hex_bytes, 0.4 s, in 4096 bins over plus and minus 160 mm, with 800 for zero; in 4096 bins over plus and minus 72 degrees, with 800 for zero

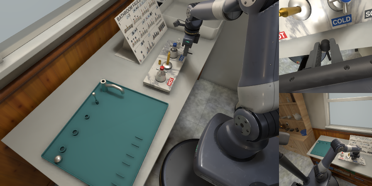R 239 618 722, 0 100 -1, 38 1 92, 20. Base. Camera 749, -1 81 59, 100 2 0

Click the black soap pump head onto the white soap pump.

A17D1A78380580484AFD7800800800
